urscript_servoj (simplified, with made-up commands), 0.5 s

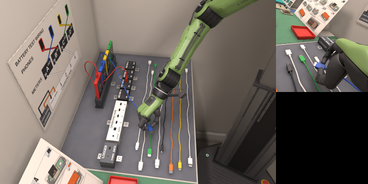R joints -30 39 81 -5 65, 320 -436 50, 27 14 -95, 88 -45 18, 4, tips 19 32 107, 19 58 109, 7 45 63, -10 43 56. Torso joints 923. Base. Camera 795 -202 824, -59 -35 -73, -51 86 0
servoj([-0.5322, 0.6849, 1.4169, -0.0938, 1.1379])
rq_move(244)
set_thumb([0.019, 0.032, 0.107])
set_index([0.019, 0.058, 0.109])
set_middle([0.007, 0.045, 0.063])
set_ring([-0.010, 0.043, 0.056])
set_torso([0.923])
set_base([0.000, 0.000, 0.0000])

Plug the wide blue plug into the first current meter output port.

servoj([-0.5537, 0.6620, 1.4246, 0.0767, 0.6206])
rq_move(255)
set_thumb([0.020, 0.050, 0.097])
set_index([0.022, 0.039, 0.095])
set_base([0.000, 0.000, 0.0001])
